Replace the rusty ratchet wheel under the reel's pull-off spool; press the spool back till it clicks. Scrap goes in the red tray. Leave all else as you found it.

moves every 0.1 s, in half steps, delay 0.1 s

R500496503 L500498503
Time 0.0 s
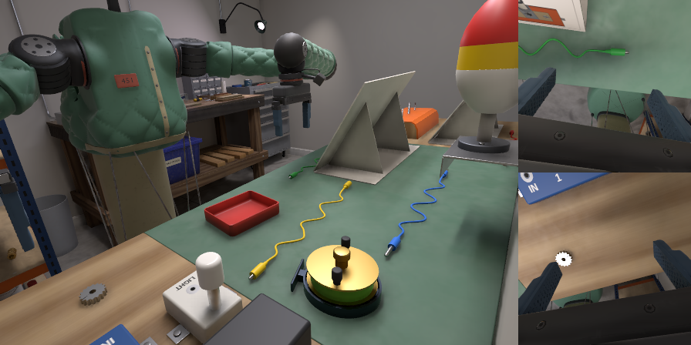C520 R415543314500600500426500432110e306537355 L520545461500600500426500432110e564503578

B500505500
B500516500
B500531500
B500543500
B500550500
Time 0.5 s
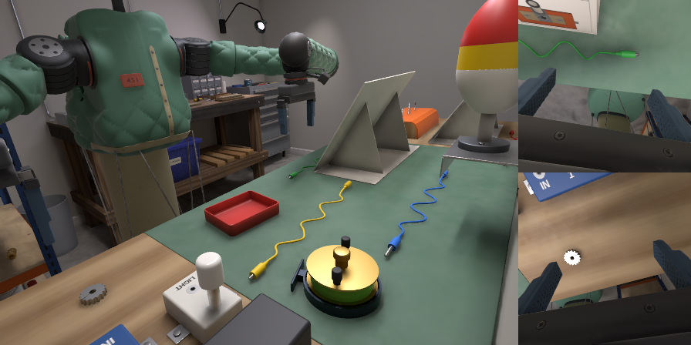C520 R420543319500600501426501433110e311537359 L526544466500600501426501432110e568503583

B500550500
L496496499 B500544500
B500533500
B500518500
hold
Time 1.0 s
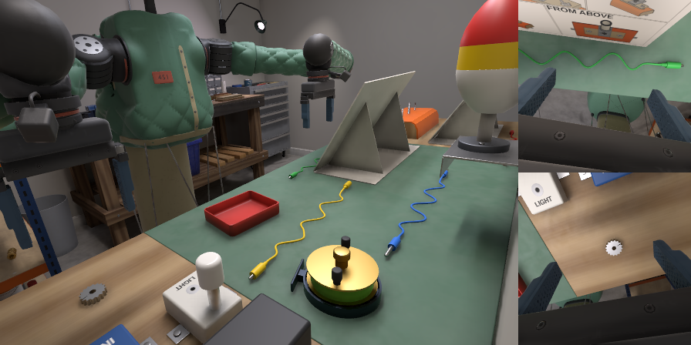C520 R437542334499600500426500433110e327537374 L543545481500600500426500432110e585503597

hold
hold
hold
hold
hold
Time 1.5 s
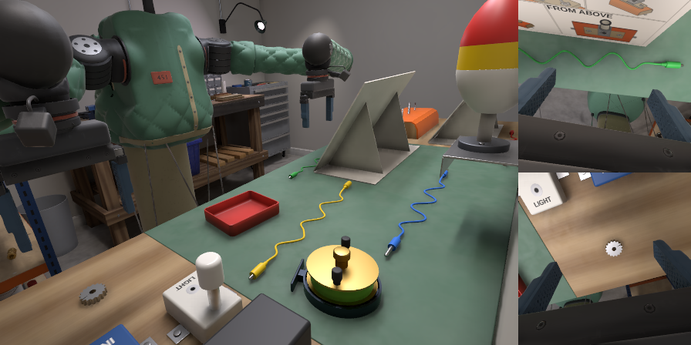C520 R437543334500600500426500432110e328537375 L542545481500600500426500432110e586503599

hold
hold
R514500518497498495480e504494496 L496486480500494500460
R532504536494494492500e497478492 L492472458500488500460
R550508555489490488500e491466489 L489458431500484500460
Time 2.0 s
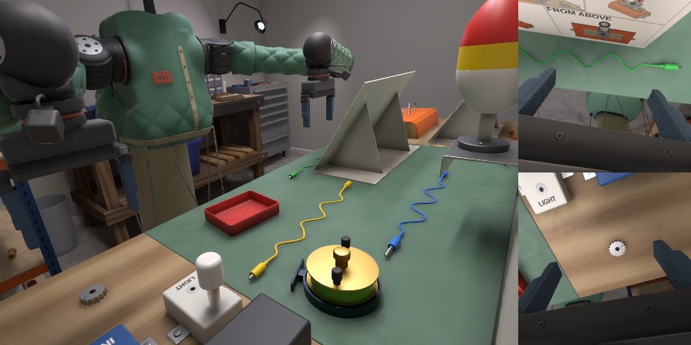C520 R439543336502600499427501432102e328536375 L542543478500600500428500431102e586503597

R563510567488488484500e492460488 L489448416500480500460
R570512575486488480500e504484493 L488444409500476500476
R574510579486486477500 L487440403499474499500
R577512579486484477500 L486442404499476499500
R581512572485484478500 L485442406499476499500e494458393
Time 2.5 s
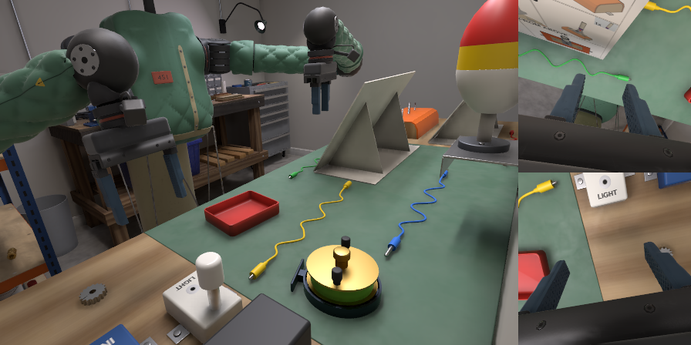C520 R456547353518598489435503424090e326531373 L539530456500600501443500418046e588500572

R588516560483484477500 L485444406500476500500e491442399
R596518543483484477500 L487442406499476499500e486448399
R600520514485484478500e567558509 L487444406497476500500e480460399
R601522488485486478500e570560511 L487446403497474500500e476442404
R600526469485486478500 L487452400500474500500e470438401
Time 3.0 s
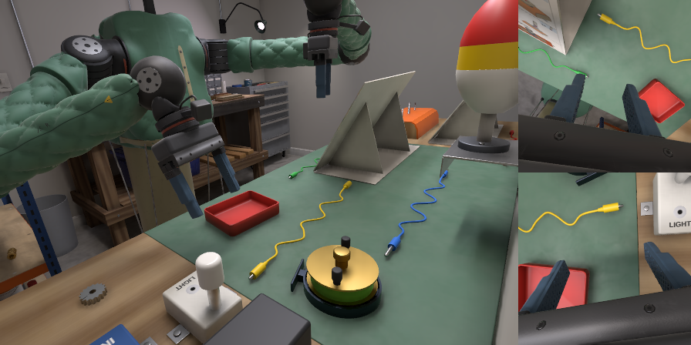C520 R479552363538590480447503415090e337542375 L536517430500600500462500407046e585488546

R595534462483486477500 L485464396500474500500e464460396
R586540461485486478500 L484486395499472499500
R576542466486488480500 L484502392497472500500
R554540476489490485500 L486526399497474500500
R536530487491494489500 L487538400499474499500
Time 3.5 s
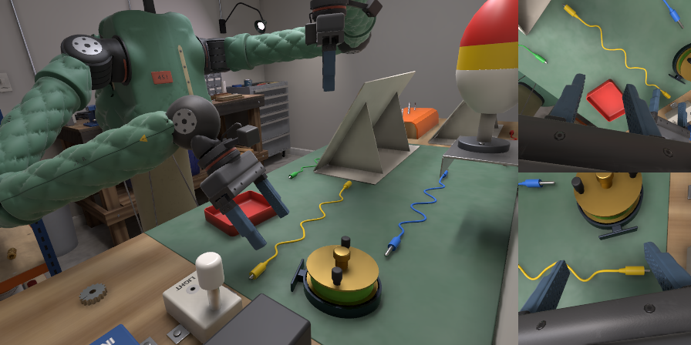C520 R501563354556579475458501409090e349551378 L533512403499600501485501401046e577478522

R515512492 L487546403499474499500e449522409
R506502500 L487550406499476499500e447524412
L487554406499476499500e440526411
L486556407499476499500e437532412
L488560409497476500500e433538413
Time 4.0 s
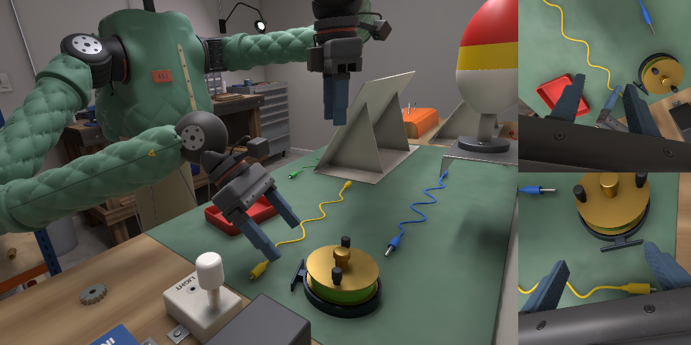C520 R505566353559577474459500409090e350554380 L529525377500600501508501400046e565482500

L489562410497474500500e428536415
L491568414499474499500e423536418
L490570418497476497500
L488574423499476499500
L490572433499478499500e411556426
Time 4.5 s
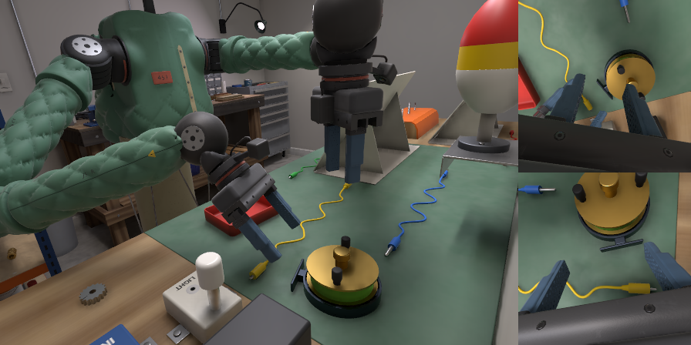C520 R505566352559577474459500409090e351554380 L527542353500600501530501405046e549489481

L494558449499482499500e423544442
R500496503 L497544468497488500500e439534454
L501520484
L499508499499498499500
L502498504
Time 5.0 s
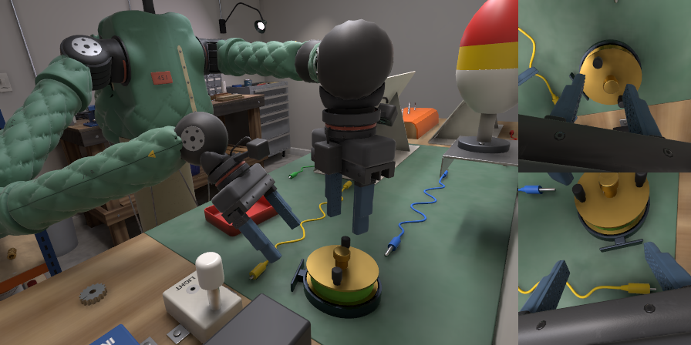C520 R505566352559577474459500409090e351555379 L526553343499600501541501409046e537496470

hold
hold
hold
R500496503 L500496506
R500494506 L501494508
hold
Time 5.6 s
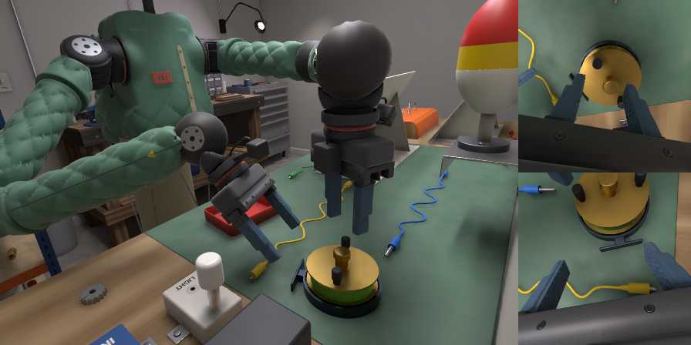C520 R504566352559577474459500409090e351555379 L526553343500600500541500409046e537496471

R502494504
hold
hold
R501506490 L494510492
R501516477 L488522481
R504526469 L483532477
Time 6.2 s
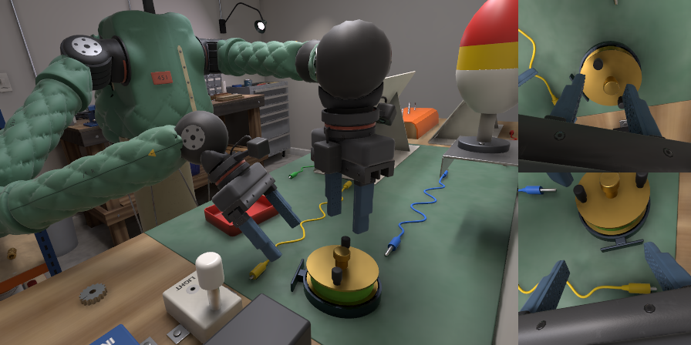C520 R505566352559577474459500409090e351555379 L526554343500600500541500409046e536497470

R505528470 L486532480
R511526478 L492532491
R516522488 L496530499
R517520493 L502528504
R515516495 L500524503
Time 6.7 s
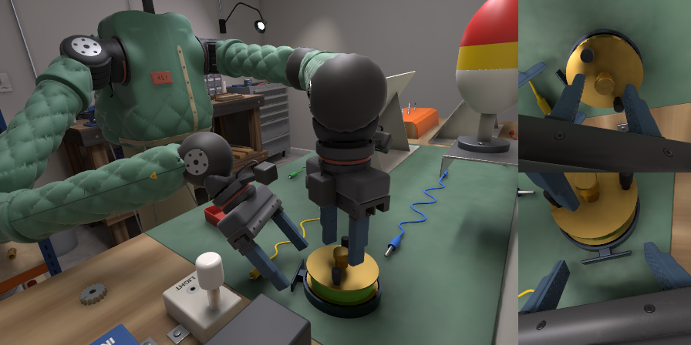C520 R508574345559577474459500409090e354557380 L523564338500600501541501409046e529502466

R510510498 L500514503
hold
L499496504
R499496504500500500460 L499494504499500501460
R500496503500500500460 L499496504499500501460
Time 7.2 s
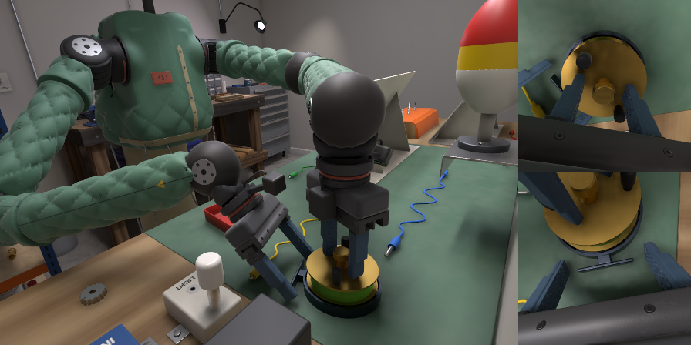C520 R509576344559577474459500409090e355557381 L523567338500600501541500409046e528503465

R500496503500500500460 L500498506500500500460
R500496503500500500460 L499498504
R500496503500500500460
R500496503500500500490
R500496503500500500490 L499496504
R500498503500500500490 L499492504
R500500503 L499486504
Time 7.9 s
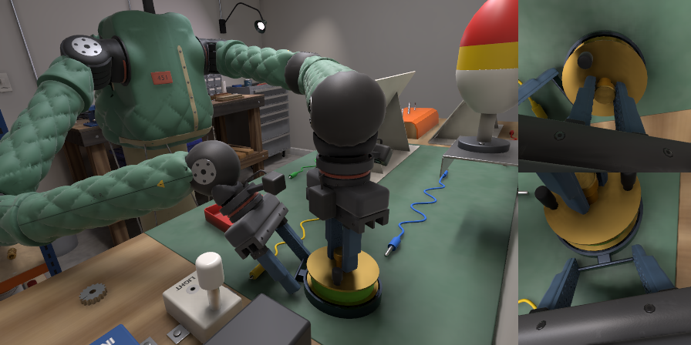C520 R509576344559577474459500409064e355557381 L523567338500600500541500409023e529503466

L499480504
L499476504
hold
L500490503
hold
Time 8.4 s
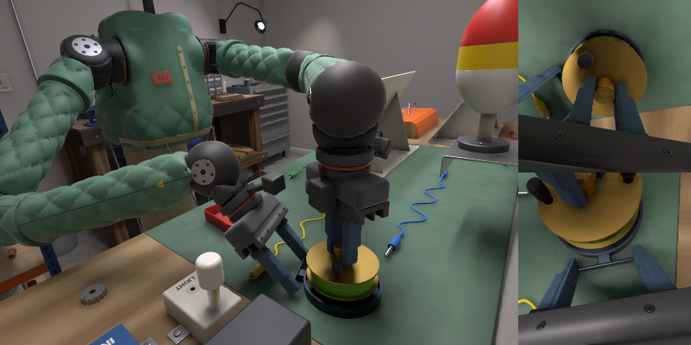C520 R509576344559576474459500409064e355557381 L523564338500600500541500409023e529502466

hold
R500498503 L500480506e476490484
L500462506
R500496503 L500442503
L500436506
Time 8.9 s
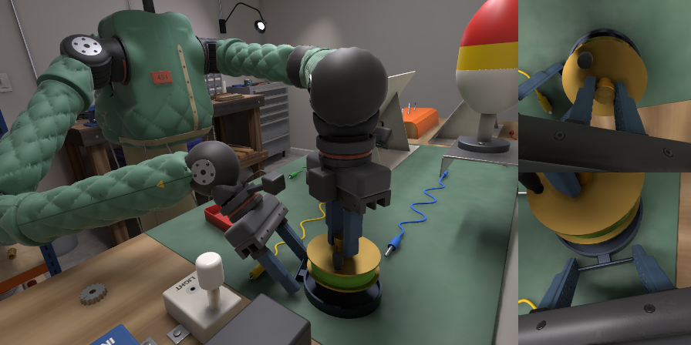C520 R509576344559576474459500409064e355557381 L523559338500600500541500409023e530499466

L505422515
R500496503500500500527 L513414530e513468506
L529426555e541474529
L544446577e562484547
L552460589
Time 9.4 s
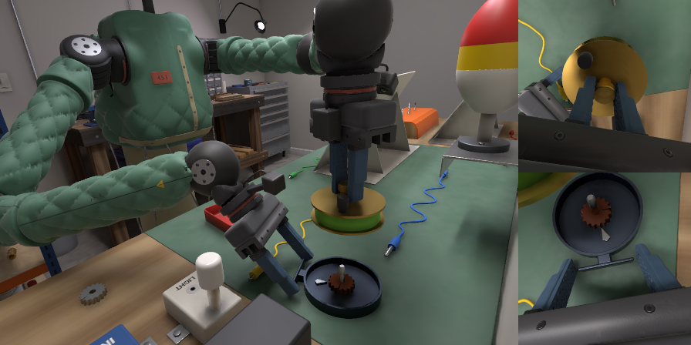C520 R509576344559576474459500409083e355557381 L527542345501600500541500409023e538491471

R500494503501500501500 L552464592
R499474501503500508500 L548466591
R500456500507500517500 L548466588e556496563
R511454497510500525500 L548466588
R521468495515500532465 L544468580
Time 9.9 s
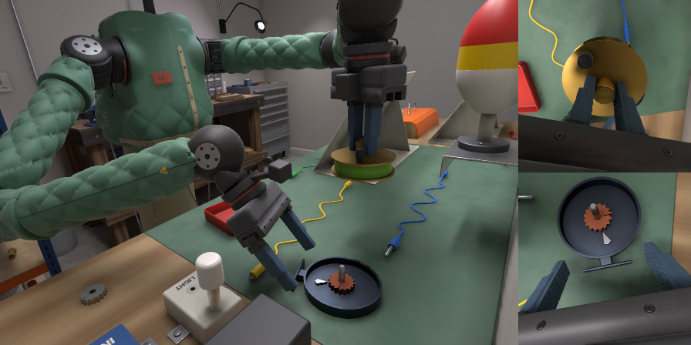C520 R510571344553582476459500409091e358554379 L539533368500600500541500409023e559489491

R528476490516500536500 L535476563
R532480485518500537500 L527482545
R530486487518500537500 L511490523
R529490488516500536500 L502494510
R528492490516500536500
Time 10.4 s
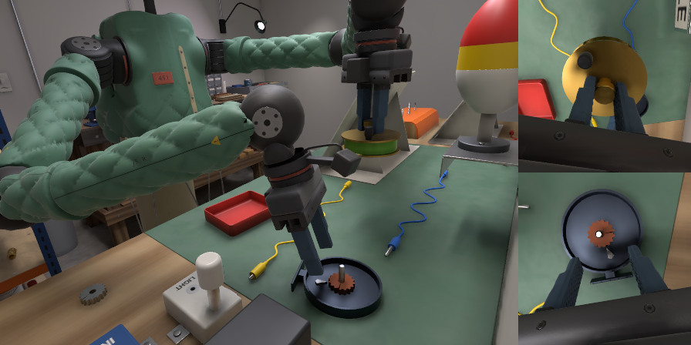C520 R518567340522597491459501409056e386542374 L546529379500600500541500409023e567488504

R528492490515500535500
R524490494510500528500
R515492498507500519500
R506494500
R501494501500500503500
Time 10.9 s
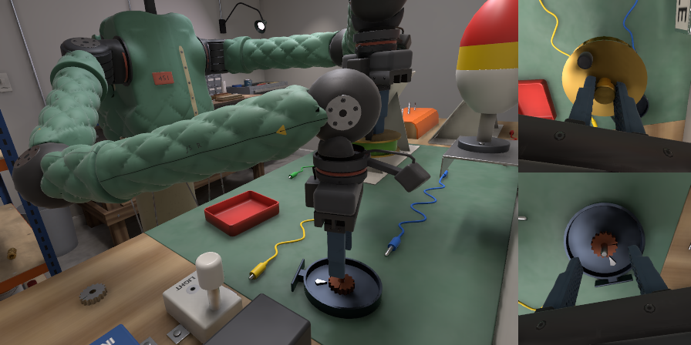C520 R523566338501600500459500409056e402534374 L546529379500600500541500409023e568488504

Re521490503
R499496501500500500500
hold
R500502503
R502512504
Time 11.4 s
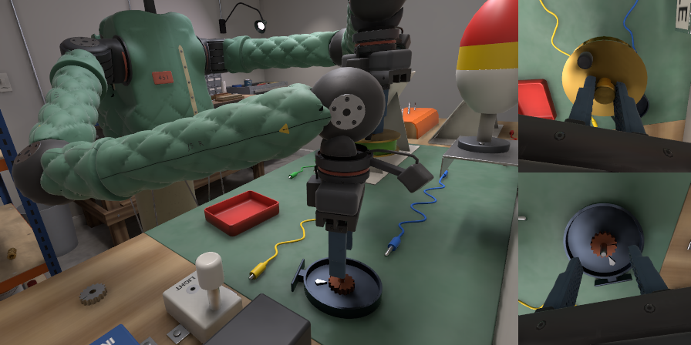C520 R523566338500600500459500409056e403533374 L546529379500600500541500409023e568488504

R502526504
R500534503
R499536501
R500532503
R500528503
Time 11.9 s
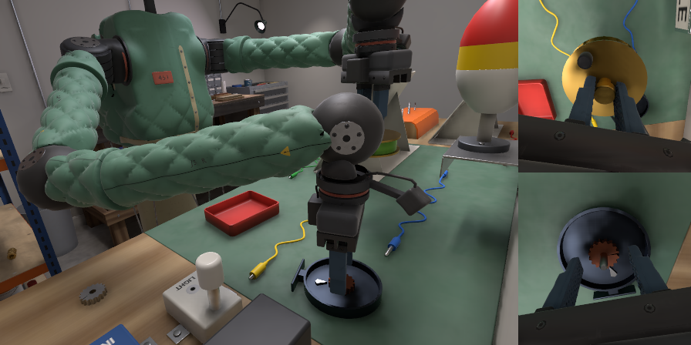C520 R523574338500600500459500409056e402536375 L546529379500600500541500409023e568488504

R500514503
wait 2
R500496503500500500460
R500496503500500500460
R500496503500500500460
hold
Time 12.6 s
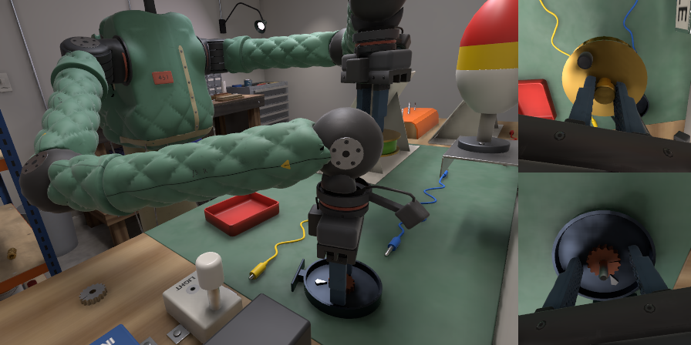C520 R523577338500600500459500409056e402538376 L546529379500600500541500409023e568488504

R500496503500500500460
R500496503500500500490
R500484503500500500490
R500462503500500500490
R500440503
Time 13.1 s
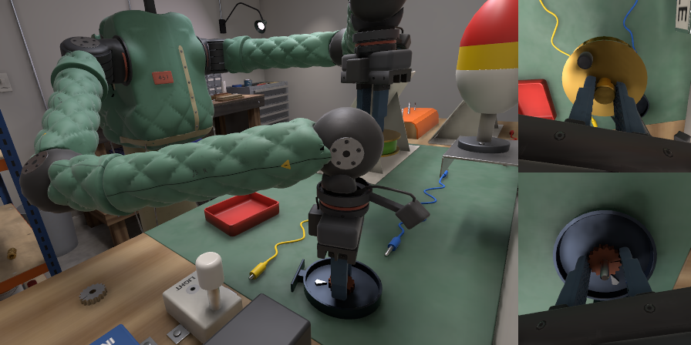C520 R523577338500600501459501409036e402537376 L546529379500600500541500409023e568488504

R499428504
R489426512
R476430524e495478490
R454452540e465480482
R433472558e433480476
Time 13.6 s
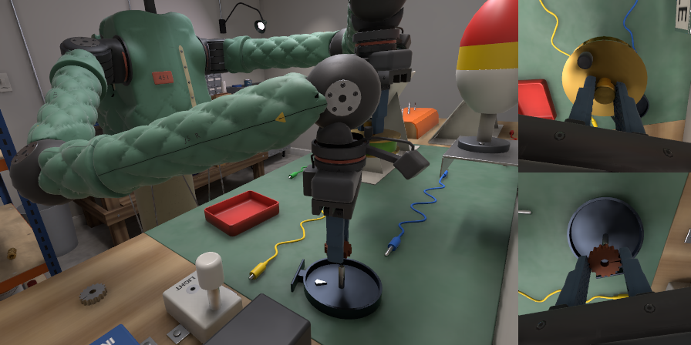C520 R521561339500600500459500409036e401532374 L546529379500600500541500409023e568488504

R419490570e415476472
R415496577e415490481
R418498583501500501500e421490486
R426500589e430486489
R433498593e442492493
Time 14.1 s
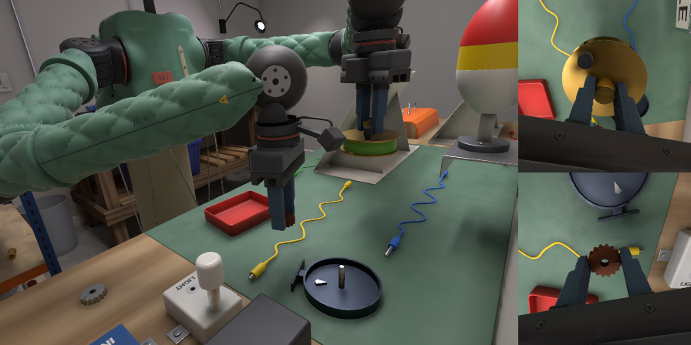C520 R502558356501600500459500409036e378528367 L546529379500600500541500409023e568488504

R439498598e453510501
R445498601e463518505
R451498606e472512504
R456504603e476490497
R462514597e479490497
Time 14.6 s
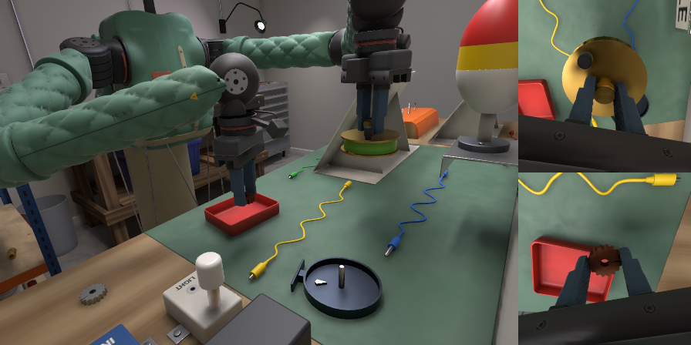C520 R485558382500600500459500409036e362526366 L546529379500600500541500409023e568488504

R469528577e485506502
R483536546
R493532520
R498516509
hold
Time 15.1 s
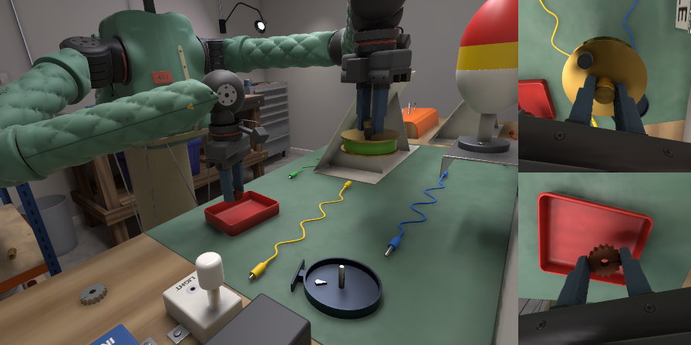C520 R480565395500600500459500409036e358528367 L546529379500600500541500409023e568488504

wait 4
R500496503
hold
hold
R502512504
R502528504
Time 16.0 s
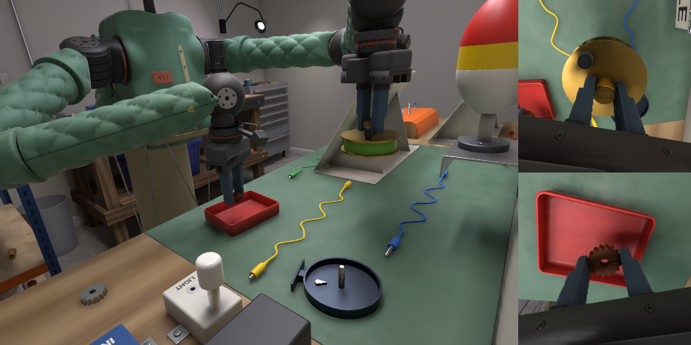C520 R479565395500600500459500409036e358528367 L546529379500600500541500409023e568488504

R500538503
R499538501
R500534503
R500528503
R500516503
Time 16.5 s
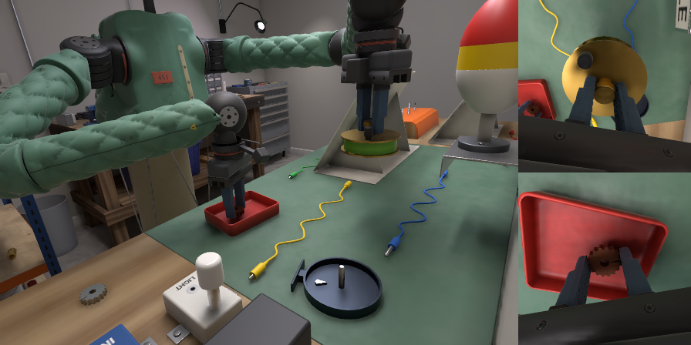C520 R480575395500600500459500409036e357532368 L546529379500600500541500409023e568488504

R499506504500500500511
hold
R500496503
hold
R500492503
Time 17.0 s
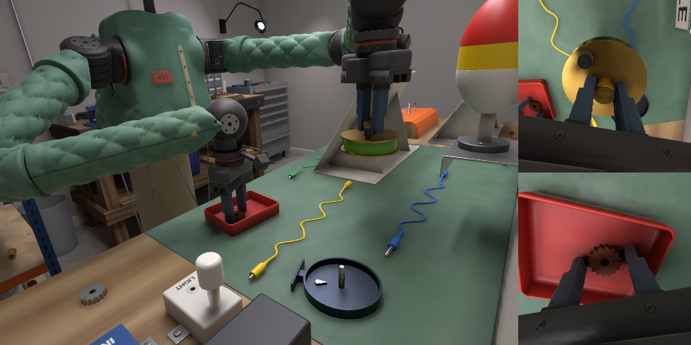C520 R480577395500600500459500409047e357533369 L546529379500600500541500409023e568488504

R500472503
R497448500499500499508
R487428488
R470424473e481462488
R448446451e451460492
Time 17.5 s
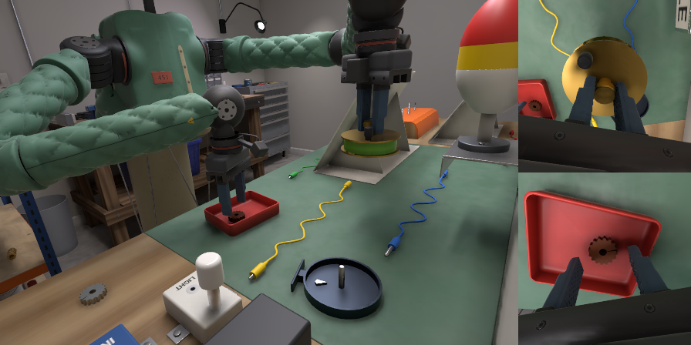C520 R479569394501600500459500409055e356530367 L546529379500600500541500409023e568488504

R428476433
R419494423
R417496421
R419496423
R419498423
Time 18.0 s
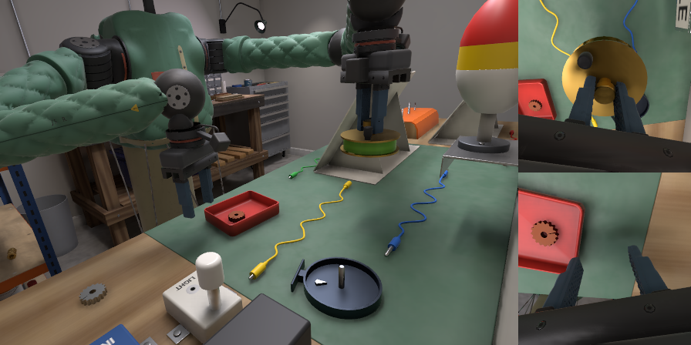C520 R462562377501600500459500409055e336521367 L546529379500600500541500409023e568488504

R417496421
R417496421
R420496424e440472516
R420498424e449474516
R425506425e454478515
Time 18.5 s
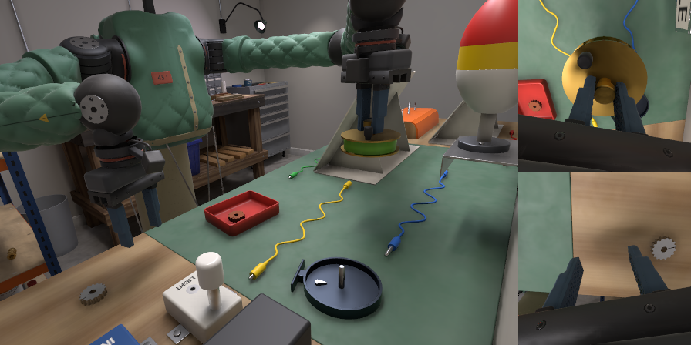C520 R439562354501600500459500409055e311511373 L546529379500600500541500409023e568488504

R432516435
R452526455
R475532480
R493522496
R499506501
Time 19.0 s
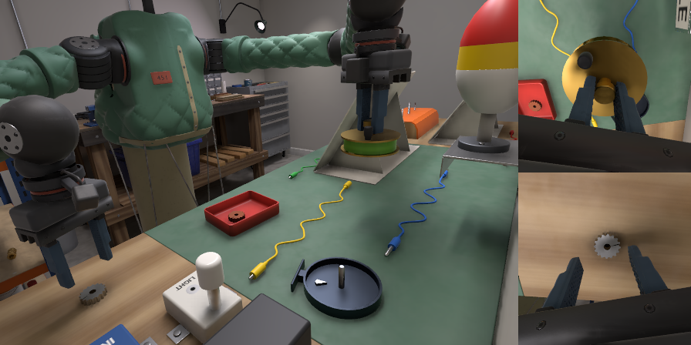C520 R427567342501600500459501409055e304509376 L546529379500600500541500409023e568488504

hold
hold
R499516504
R497534503
R499542501
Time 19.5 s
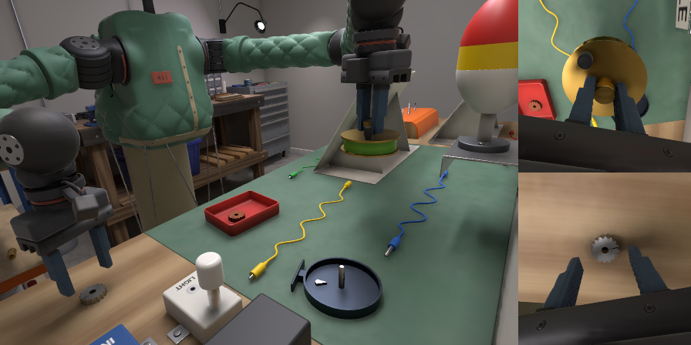C520 R426571342500600500459500409055e304510376 L546529379500600500541500409023e568488504

R501536501
R500520503
hold
R500496503
R500496503500500500460
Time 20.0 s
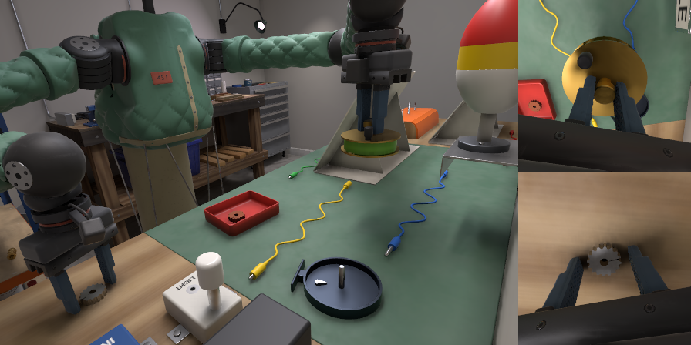C520 R426578342500600500459500409055e304512377 L546529379500600500541500409023e568488504

R500496503500500500460
R500496503500500500460
R500496503500500500460
R500496503500500500490
R500496503500500500490
R500492503500500500490
R500470503
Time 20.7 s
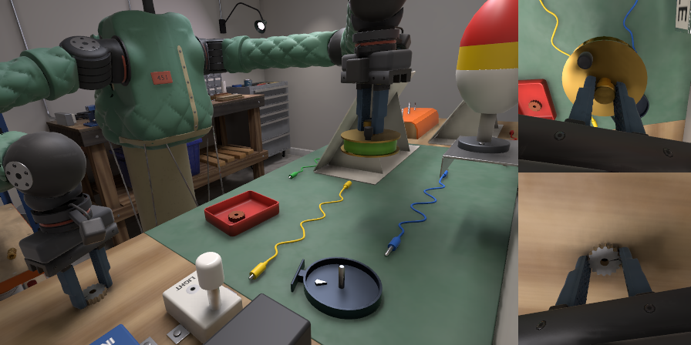C520 R426578342500600500459501409036e304512377 L546529379500600500541500409023e568488504

R503444503
R512416505
R528406511
R562424518
R594458527e594524463
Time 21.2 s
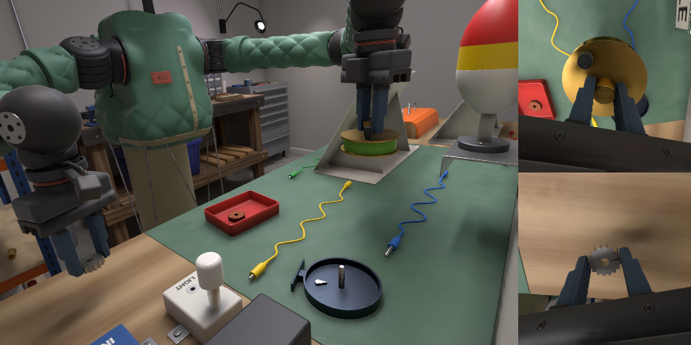C520 R430561343501600500459501409036e306509375 L546529379500600500541500409023e568488504

R611486532e614534462
R615494530e618532466
R612496527
R615494524
R616496517
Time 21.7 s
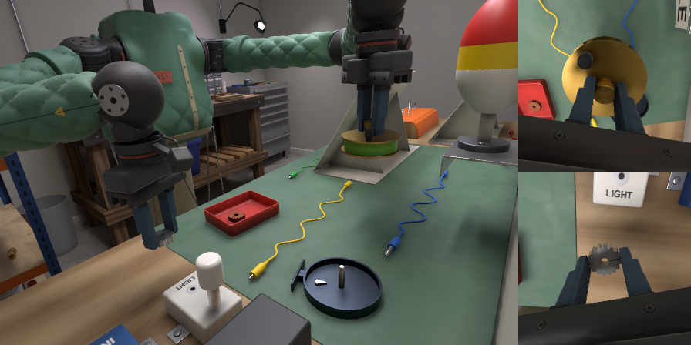C520 R458559349500600501459501409036e330515367 L546529379500600501541500409023e568488504

R617496507
R617496497
R615496488
R615494479e629502497
R612494474
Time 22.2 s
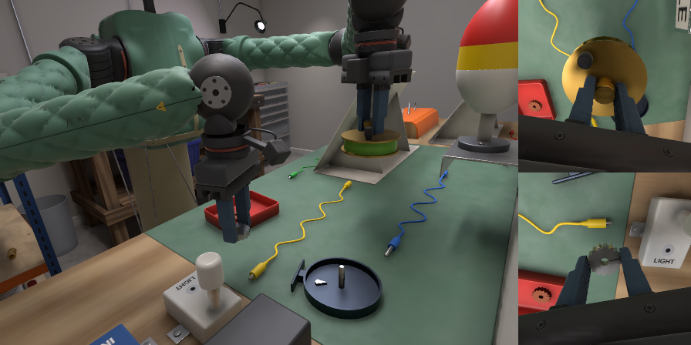C520 R488559349500600501459501409036e360520364 L546529379500600500541500409023e568488504

R610494467
R605498463
R604504464
R596514467
R564524476
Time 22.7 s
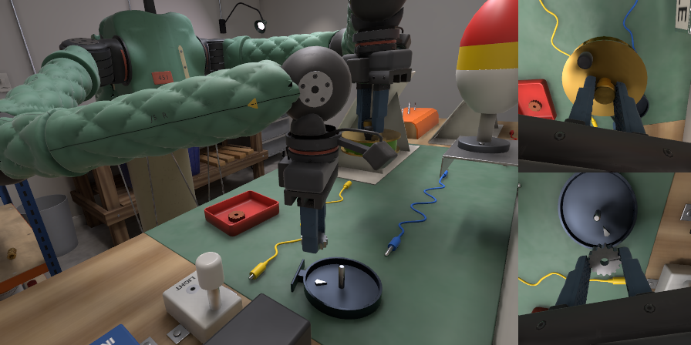C520 R518560340500600501459501409036e395519367 L546529379500600500541500409023e568488504

R532530488e553506515
R507524495
hold
hold
hold
